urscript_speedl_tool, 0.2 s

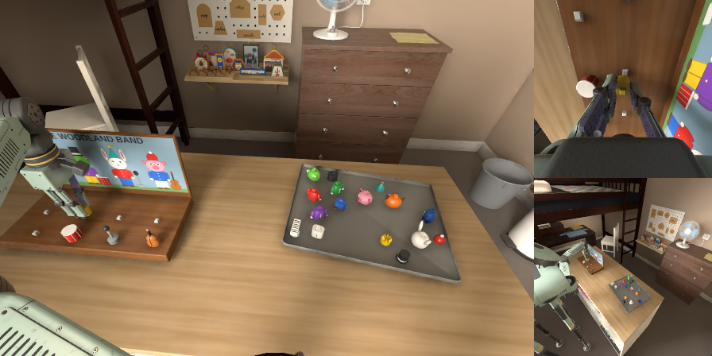R -473 485 435, 1 100 0, 10 0 100, 21. Base. Head 5 42. Camera 1354, 0 67 74, 100 0 0

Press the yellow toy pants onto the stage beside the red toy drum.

speedl(in_tool([0.065, 0.007, 0.019, 0.00, 0.00, 0.00]), a=5)
rq_move(230)
set_base([0.000, 0.000, 0.00])
set_head([0.00, 0.00])
